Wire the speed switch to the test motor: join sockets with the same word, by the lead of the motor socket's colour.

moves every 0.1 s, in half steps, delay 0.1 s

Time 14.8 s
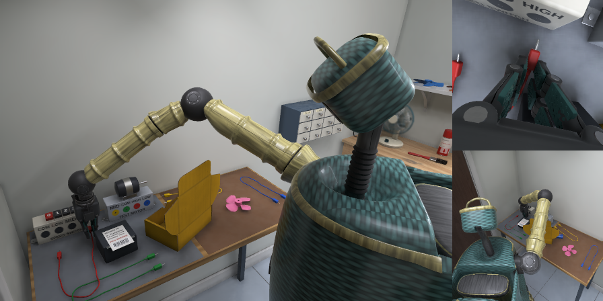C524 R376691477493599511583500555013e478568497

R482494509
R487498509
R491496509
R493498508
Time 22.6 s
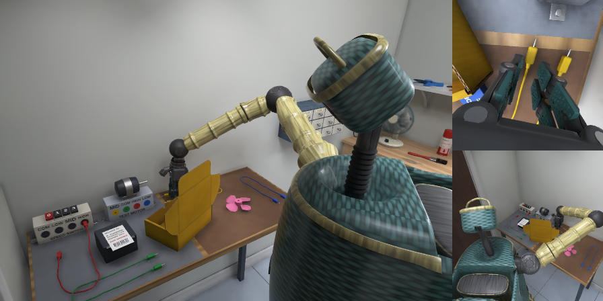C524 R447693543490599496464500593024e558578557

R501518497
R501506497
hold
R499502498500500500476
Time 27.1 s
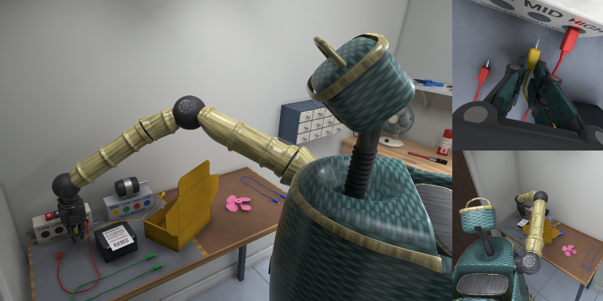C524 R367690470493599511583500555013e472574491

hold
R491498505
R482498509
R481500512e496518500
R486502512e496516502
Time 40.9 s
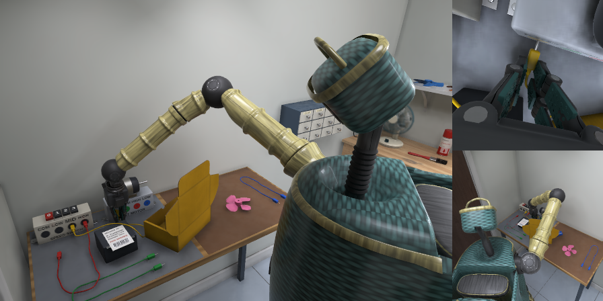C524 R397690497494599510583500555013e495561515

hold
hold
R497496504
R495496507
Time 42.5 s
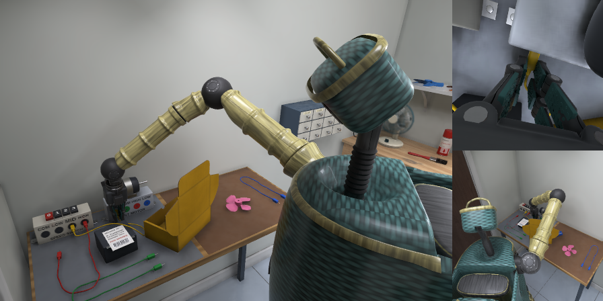C524 R395690499493599510583500555013e495563516

R502498499500500500500
hold
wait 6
R500498500500500500510
R500498500500500500508
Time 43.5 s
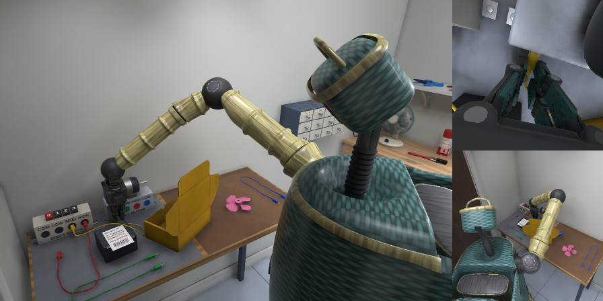C524 R395690499493599510583500555013e495563516

hold
R501500497
hold
R503484496503500501500
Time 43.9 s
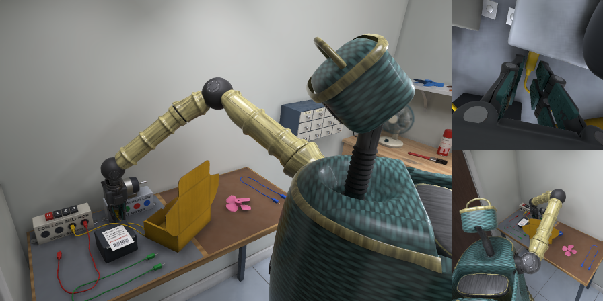C524 R395690499493599510583500555021e495563516

R505458493
R509428486e524458499
R511410483500502500513e532452501
R523418466500512500500e530442489
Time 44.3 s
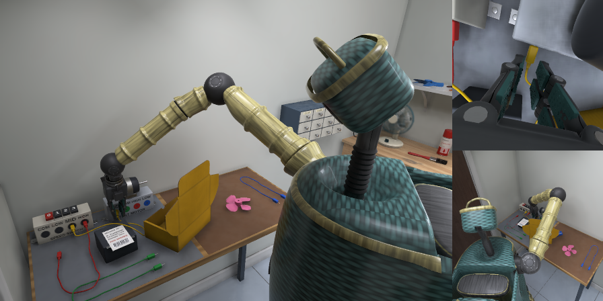C524 R396682498493599511583500555021e498557515

R541446439498528501500e519440472
R552472417497542499500e509438457
R557488410498548501500e501440445
R559498409498552501500e495442437
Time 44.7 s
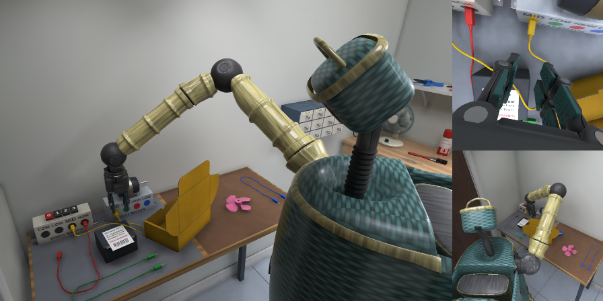C524 R404669486494599511592501539034e503544510

R561502408498554501500e492446432
R560502411498554501500e495448428
R563502412498554501500e497448425
R568504418498554501500e497450423
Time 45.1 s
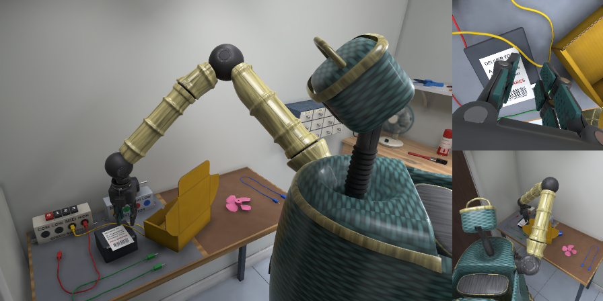C524 R417669467497599513600503500034e502531495

R572514425498552501500e496456421
R561532439498544501500e486474429
R545552457500536500500e471494430
R526556476500528500500e464500426
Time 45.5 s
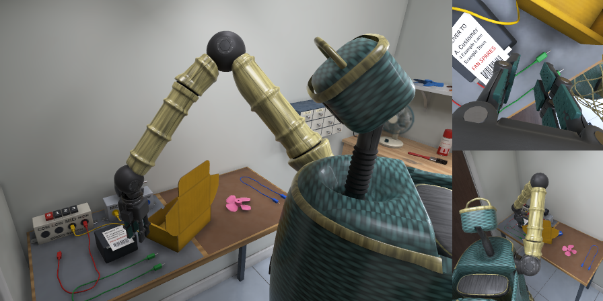C524 R432672451500599513593505463034e500522477

R513546486500518500500e470502428
R505524493500510500500e483500453
R504508498e493500481
Re499500498
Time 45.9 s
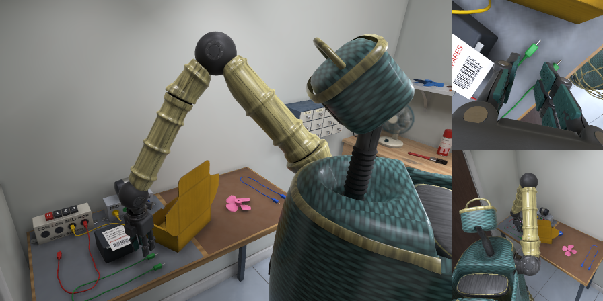C524 R436682447502599513586505449034e494522462

hold
hold
hold
hold
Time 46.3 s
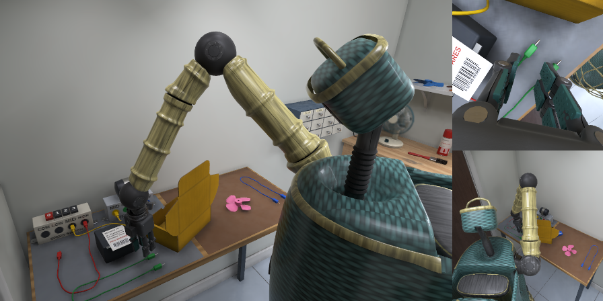C524 R436682448502599513586505449034e494522463

R499500498
hold
hold
hold
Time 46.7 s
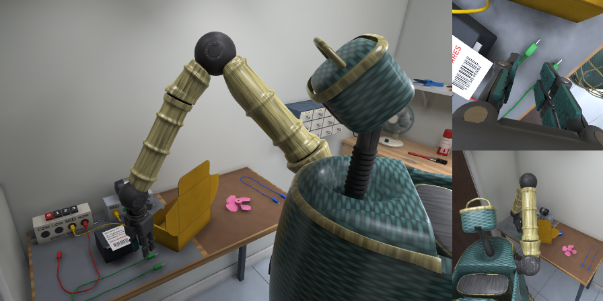C524 R436682447502599513586505449034e494522463

R501522506498506501495e486506478
R499546512499514503500e470516455
R498558510499514503500e461526441
R496558506501510502500e460530440
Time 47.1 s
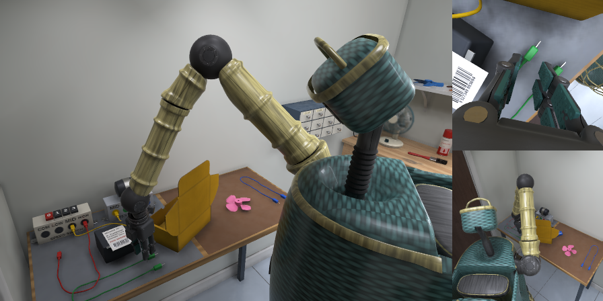C524 R436688449502599512582506443029e491524458

R497546504e466526452
R498530501e477518469
R500514500e490508485
Re497502495
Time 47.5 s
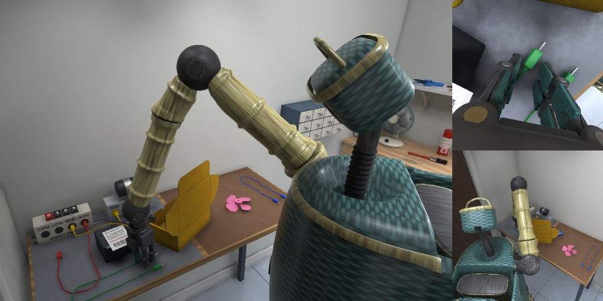C524 R435697450502599513580506441029e483530448

hold
R500502500500500500471
hold
hold
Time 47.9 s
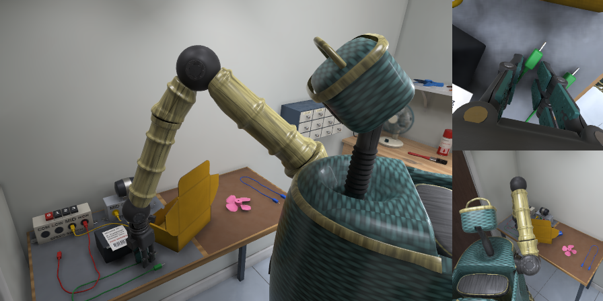C524 R435697450501599513580507441016e483530448

R504500498499500498500
hold
hold
hold
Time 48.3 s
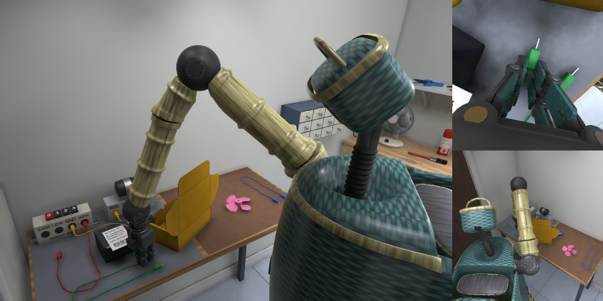C524 R435697450501599512580506441013e484530448

R498474501500498500500
R493446499500494500500
R483420497500486500500
R471408492499480498500
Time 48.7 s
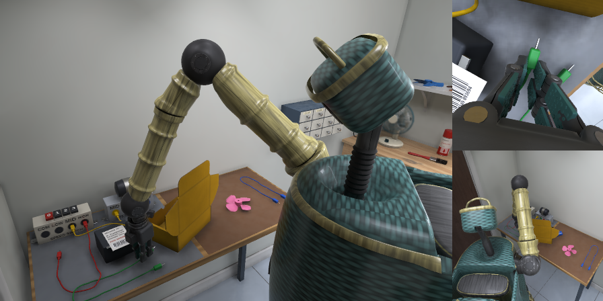C524 R434690450501599512582506444013e487526449

R452408491501476497500e542468542
R435418488501472497500e525484541
R421432487499470498500e508502537
R412442487499470498500e493516530
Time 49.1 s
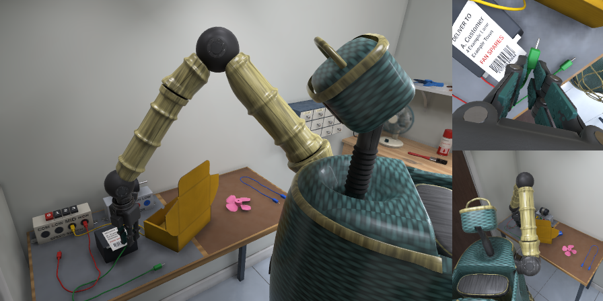C524 R423671448500599513592505461013e495519457

R406454496500470500500e482528531
R403462512500468500500e476536537
R407474534500466500500e475544547
R416484556502466499500e475550556
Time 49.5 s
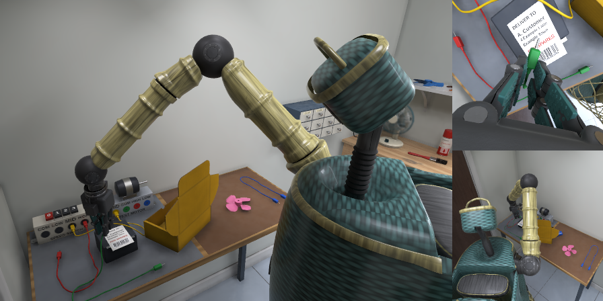C524 R402661448499599512599503483013e492524464

R428496575502466499500
R444506587500466500500
R468516595500466500500
R494524598503468501500e511532571
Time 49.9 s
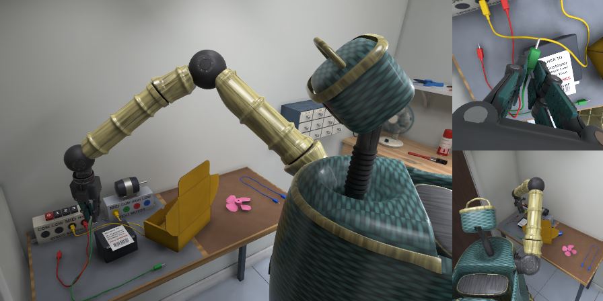C524 R388661465497599511600502509013e488535478

R527530592503468501500e527518574
R553534581502468499500e539506572
R570538570502470499500e544500565
R574542561502472499500e544500560
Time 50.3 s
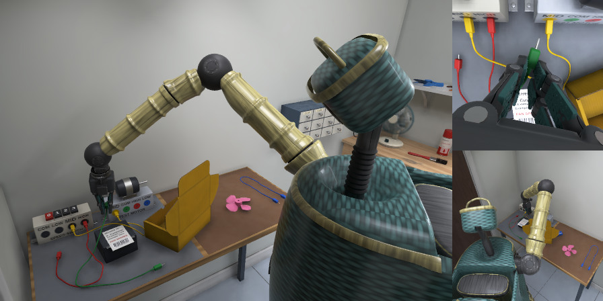C524 R397669486494599511593501536013e496540497

R569550557502472499500e537506555
R563560553502474499500e527516549
R545568540501480497500e510526537
R527566527501486497500e494530523
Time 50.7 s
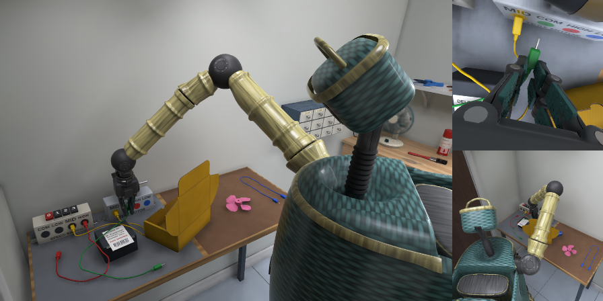C524 R409680496493599511586501551013e501541506

R513554516502492499500e488526511
R505540509e487520502
R502518504e492510497
Re496502497
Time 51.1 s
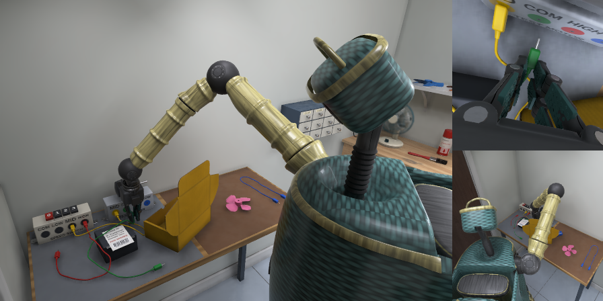C524 R412690499493599511583500555013e499547509

hold
hold
hold
hold
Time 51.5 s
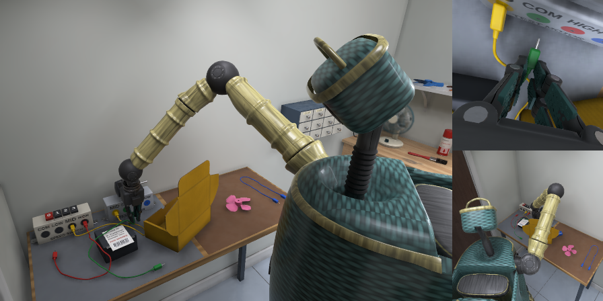C524 R412690499493599511583500555013e499547509

hold
hold
hold
R490498503
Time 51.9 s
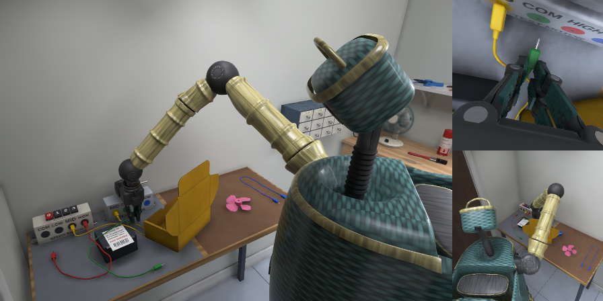C524 R412690499493599511583500555013e499547509

R482496505
R481498507
R487498509
R491498509
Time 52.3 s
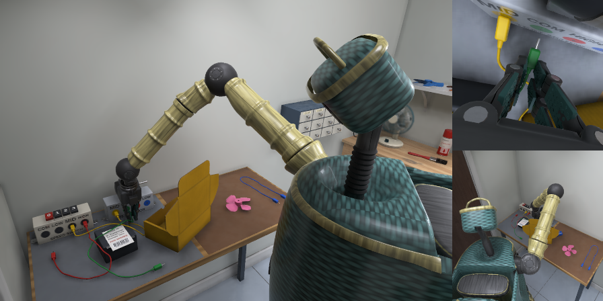C524 R408690501493599511583500555013e498549509

R495498507
R494500505
R494500505
R496500506
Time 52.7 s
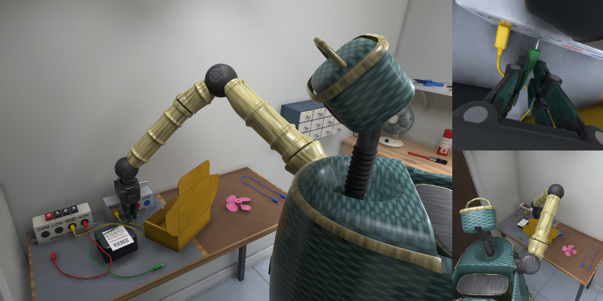C524 R407690502493599511583500555013e498550510

R496500506e501504506
Re500504504
R496500506
hold
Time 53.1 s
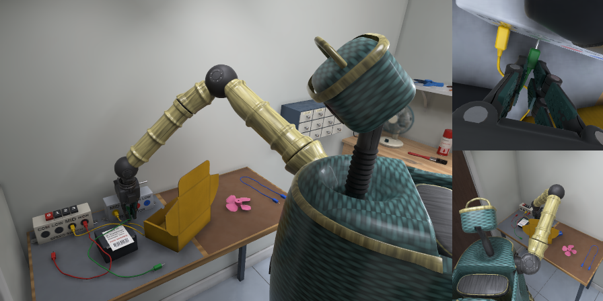C524 R407690502493599510583500555013e498551511

hold
R500500500
R504500494
R505500493
hold
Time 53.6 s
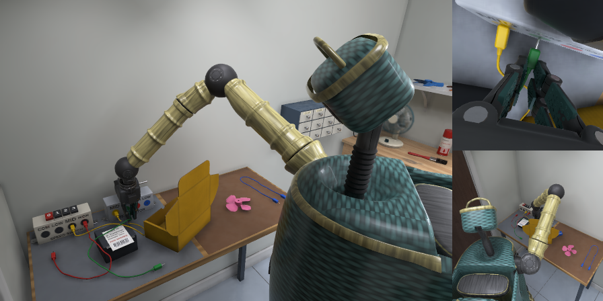C524 R408690502493599511583500555013e498550510

hold
hold
R500502500
R500502500
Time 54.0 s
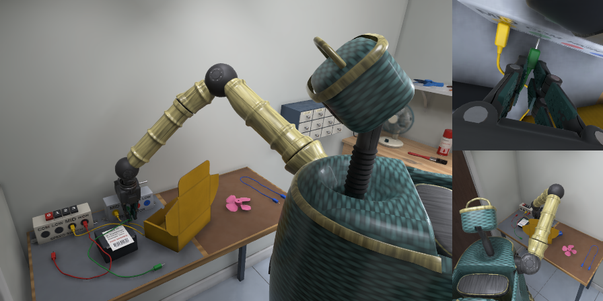C524 R408690502493599511583500555013e498550510

R499502503
R496502506
R495500507
R495500507
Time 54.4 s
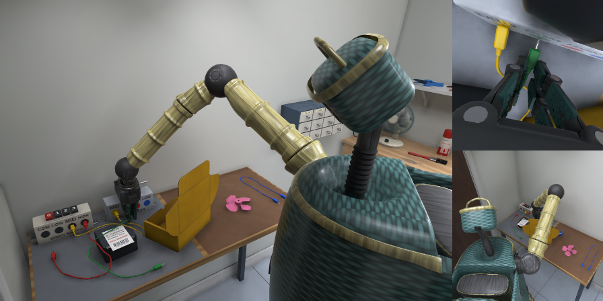C524 R407690503493599511583500555013e498550510

R496500506
R496498506
hold
hold
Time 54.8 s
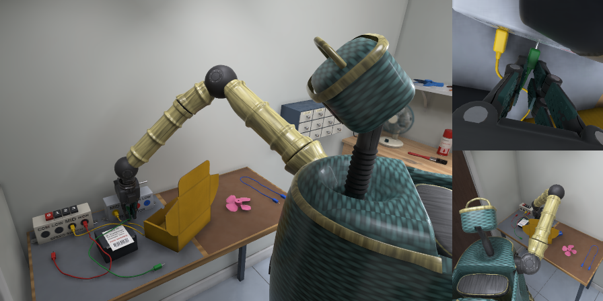C524 R407691503493599510583500556013e498551511

R495500507
R492498511
R490500516
R489500517
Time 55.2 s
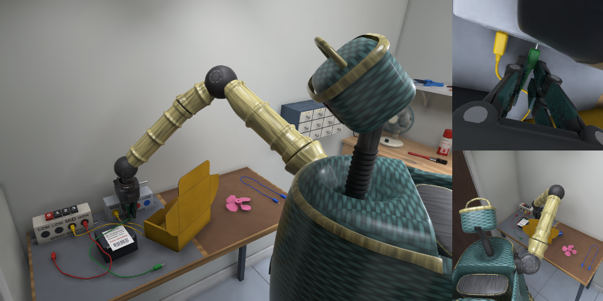C524 R406690504493599510583500555013e498552511

R488500520
R488502520
R489504517
hold
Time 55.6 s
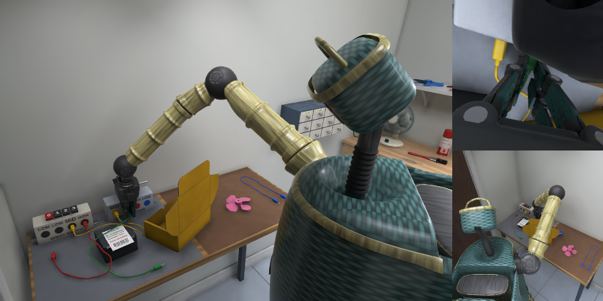C524 R405690506493599510583500555013e498553512

hold
R498504505e500500500
R502504499e501496497
R504504498e499494494
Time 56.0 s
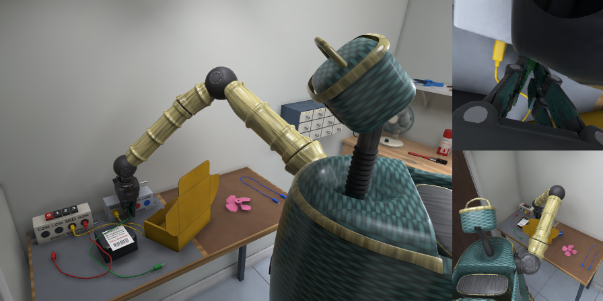C524 R405690506493599510583500555013e498553512

Re497498495
hold
hold
hold
R500500500500500500500
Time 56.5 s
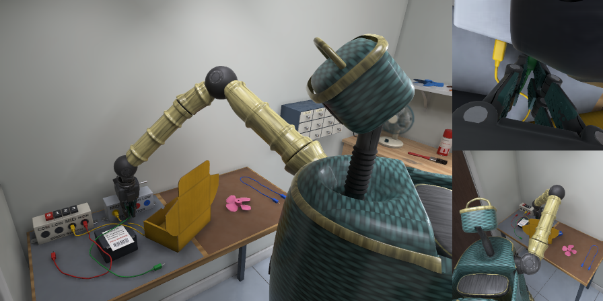C524 R405690506492599511583500555013e498552512

hold
hold
hold
R500500500500500500510
R500500500500500500509
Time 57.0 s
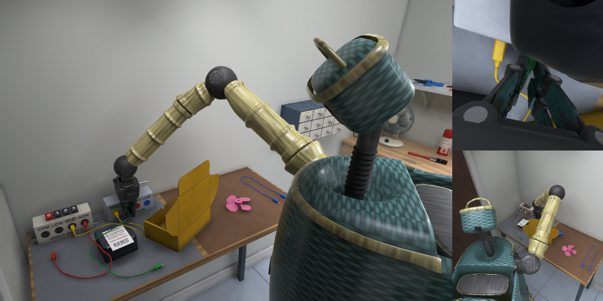C524 R405690506493599510583500555013e498552512

hold
hold
R504500494
R511502486502500499500
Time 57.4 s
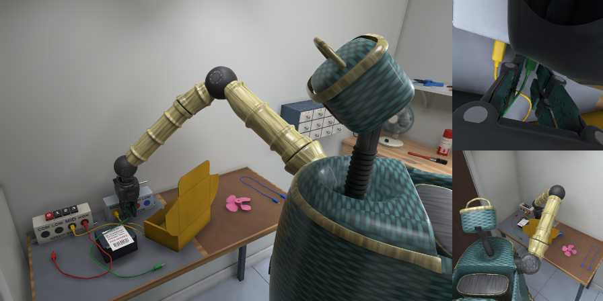C524 R405690506493599510583500555022e498552512

R514506479
R515506477502500499500
R512504480
R508502489
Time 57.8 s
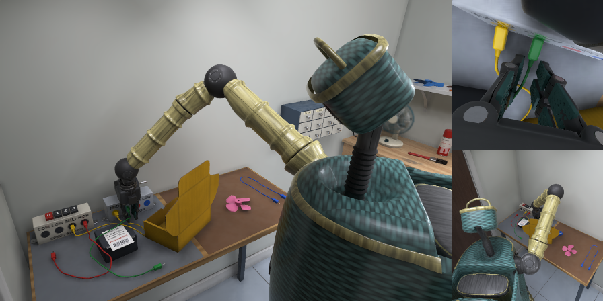C524 R408691502493599511583500555022e497550509

hold
hold
R502500499500500500487
hold
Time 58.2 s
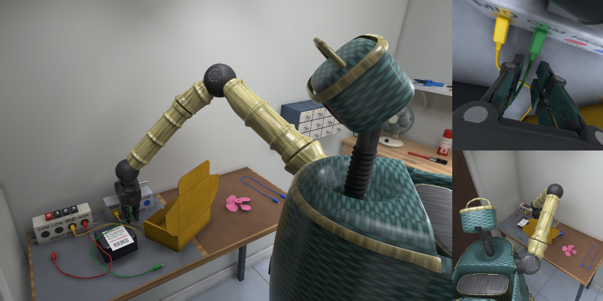C524 R409692501493599511583499555022e497549508

hold
hold
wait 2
R498498501
R496498505
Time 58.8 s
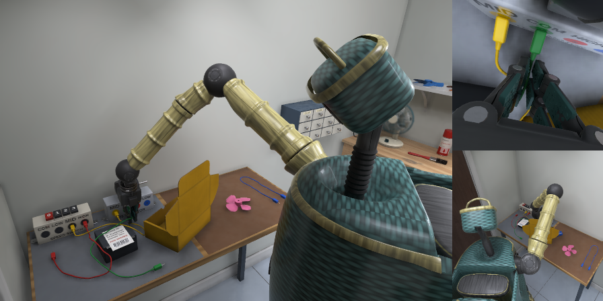C524 R409692501493599511583499555008e497549508

R495498507
R495498507
R496498506
R496500506
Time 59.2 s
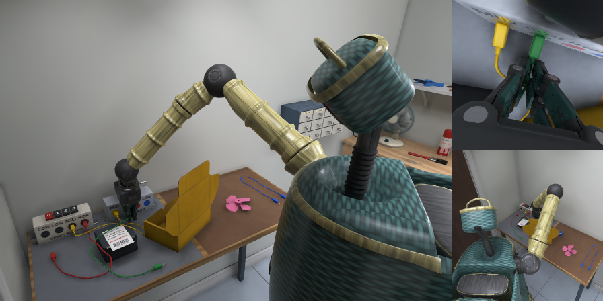C524 R408691502493599511583499555008e497550509

R495500507
R493498508
R490498512501502502500
R489496514
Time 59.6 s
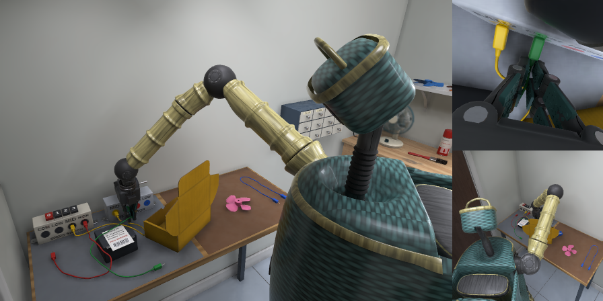C524 R407691502494599511583499556008e497551510

R489496517
R488496520
R486496521e503504505
Re502502504
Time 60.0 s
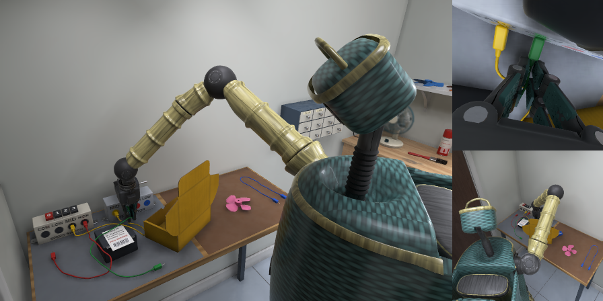C524 R407691503495599510584499555008e497552511

hold
hold
hold
R495498507
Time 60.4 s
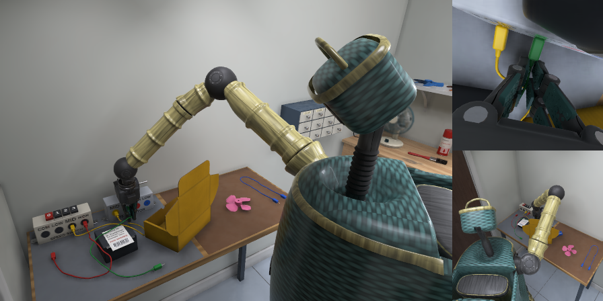C524 R407691503495599509584499555008e498553512

R503498496
R504498494
hold
hold
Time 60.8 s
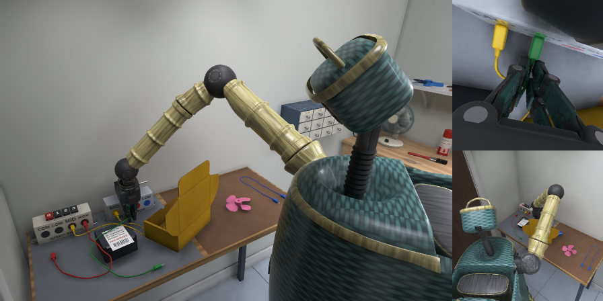C524 R408691502493599511584500555008e498551510

hold
R500500500500500500513
hold
hold
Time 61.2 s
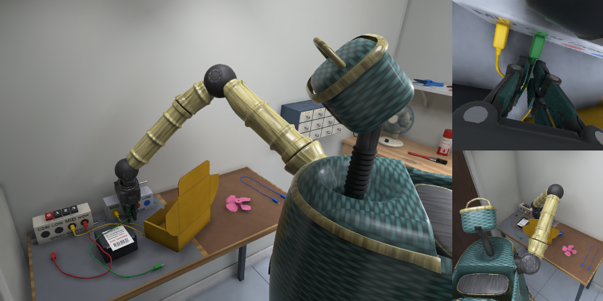C524 R407691502493599511584500555019e497550509

hold
R501494497
R503474496
R505450493
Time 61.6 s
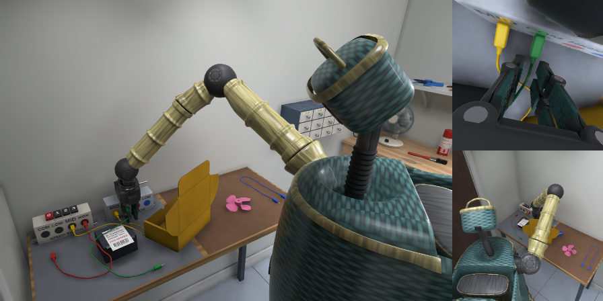C524 R408689502493599511584500555021e498549509

R505424488e534458501
R500412482500500500513e536458500
R477426464e509470482
R453454443e477490464
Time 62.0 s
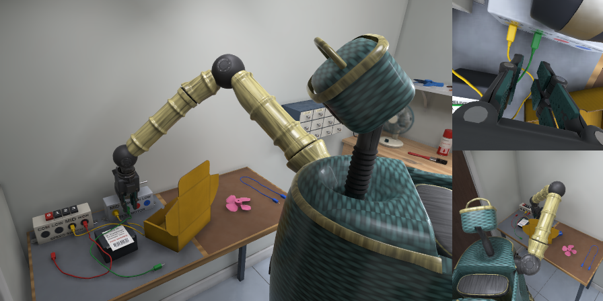C524 R407672497492599511584500555035e504540507

R432480429e454508454
R426494426e442520449
R427498427498502501500e440524448
R427500427498502501500e442528449
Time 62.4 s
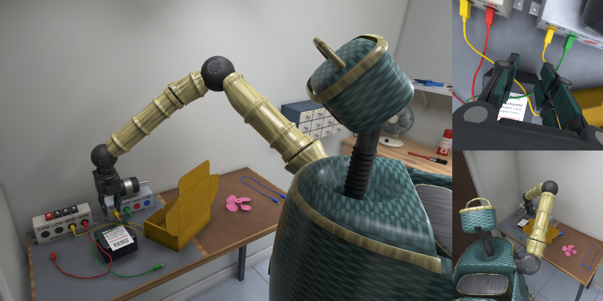C524 R392670482493599511584500554034e492544497

R427502427e441534447
R426508426e443538446
R428516429498502501500
R430522430
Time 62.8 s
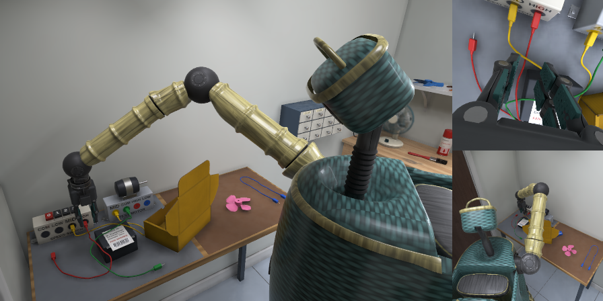C524 R376672466494599510585500553034e480552485

R432530434
R434534433e447562444
R440534441
R451528453498502501500
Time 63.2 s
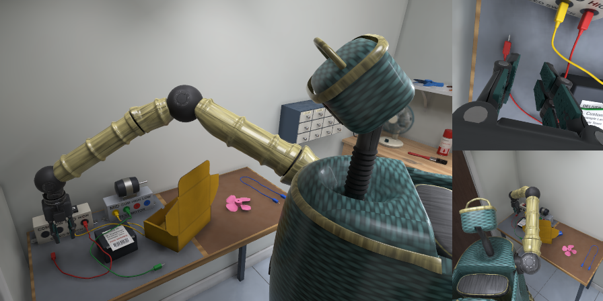C524 R361679452494599510585499553034e468565472

R464520465
R476512476
R489506488
hold
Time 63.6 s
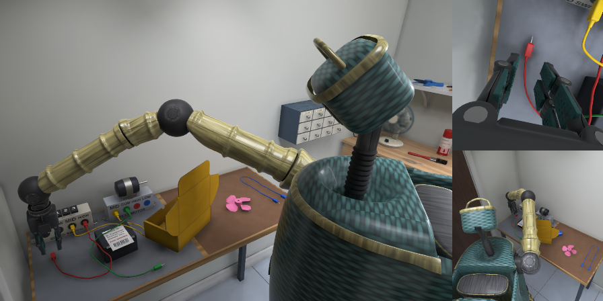C524 R356682446494599509585500552034e464571467

R500500500
hold
R500504500500500500490
R497524504
